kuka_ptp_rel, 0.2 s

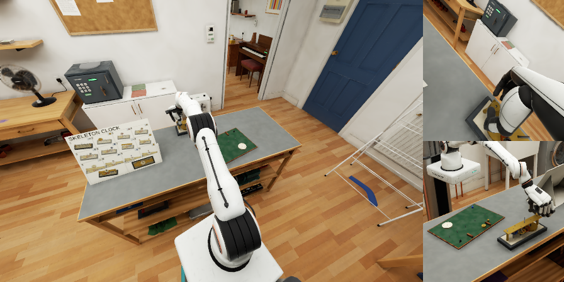R joints 11 61 47 8 44 -42, 907 -105 86, 0 0 -100, 99 14 0, 20, tips 23 36 156, 25 91 156, 9 62 105, -14 57 94, -31 55 84. Torso joints 535. Camera 11 113 783, 60 -36 -72, -52 -86 0

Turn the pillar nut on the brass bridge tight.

PTP_REL {A1 0.02, A2 -4.69, A3 8.34, A4 2.80, A5 -4.07, A6 -0.94}
GRIP(10.2)
SET_thumb({thumb_x 1.9, thumb_y 2.6, thumb_z -0.9})
